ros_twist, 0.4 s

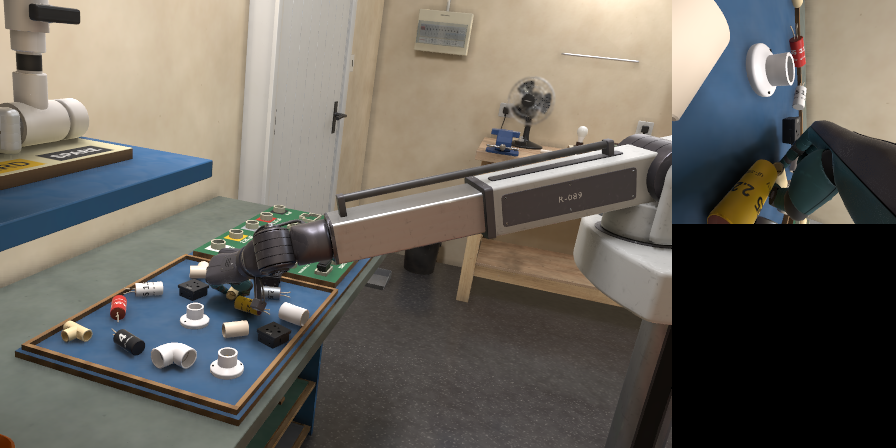R 837 10 828, -7 -70 -71, 100 -9 0, 8, tips 15 27 122, 16 64 122, 6 36 87, -8 31 78, -18 32 70. Base. Camera 622 1097 1337, 1 -95 -30, -99 -5 11

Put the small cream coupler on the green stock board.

twist: {linear: {x: 0.000, y: 0.000, z: 0.000}, angular: {x: 0.00, y: 0.00, z: 0.00}}
gripper: {position: 0.003}
thumb: {thumb_x: 0.000, thumb_y: 0.011, thumb_z: 0.000}
index: {index_x: -0.001, index_y: 0.007, index_z: 0.001}
middle: {middle_x: 0.000, middle_y: 0.000, middle_z: 0.000}
ring: {ring_x: 0.000, ring_y: 0.000, ring_z: 0.000}
little: {little_x: 0.000, little_y: 0.000, little_z: 0.000}
cmd_vel: {linear: {x: 0.000, y: 0.000}, angular: {z: 0.000}}
